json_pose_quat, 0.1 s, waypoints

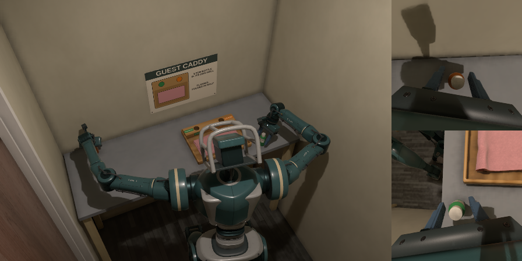R 460 -283 48, -19 33 -93, 86 52 1, 56. L 536 651 51, 52 2 -85, 2 -100 -1, 56. Base. Camera -817 216 1589, 67 -7 -74, -12 -99 -2
{"right": {"position": [0.460, -0.283, 0.048], "rotation": [0.165, -0.481, -0.855, -0.097], "gripper": 0.056}, "left": {"position": [0.536, 0.651, 0.051], "rotation": [0.007, -0.962, -0.008, -0.273], "gripper": 0.056}, "base": [0.000, 0.000, 0.000]}

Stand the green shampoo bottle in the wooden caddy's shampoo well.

{"right": {"position": [0.460, -0.283, 0.047], "rotation": [0.164, -0.478, -0.857, -0.100], "gripper": 0.028}, "left": {"position": [0.536, 0.651, 0.050], "rotation": [0.006, -0.962, -0.004, -0.272], "gripper": 0.029}}
